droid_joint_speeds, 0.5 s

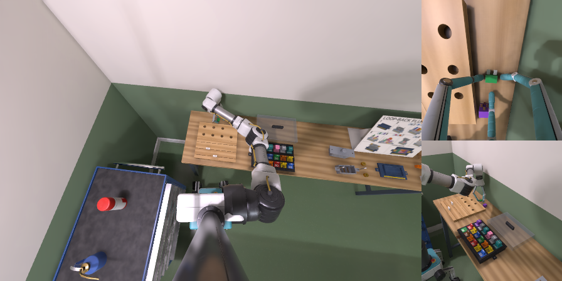R joints 59 13 -72 71 53 -98 89, 640 -83 9, -2 -17 -99, 80 -59 9, 46, tips 0 -29 200, 26 15 200, -25 15 200. Torso joints 468. Base. Camera 35 -6 1111, 36 0 -93, -1 -100 0

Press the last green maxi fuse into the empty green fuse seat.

[0.09, 0.05, 0.05, 0.15, 0.08, -0.15, 0.05, 0.77, 0.000, 0.008, 0.001, -0.005, -0.001, 0.000, -0.002, 0.002, 0.000, -0.002, 0.000, 0.000, 0.000]
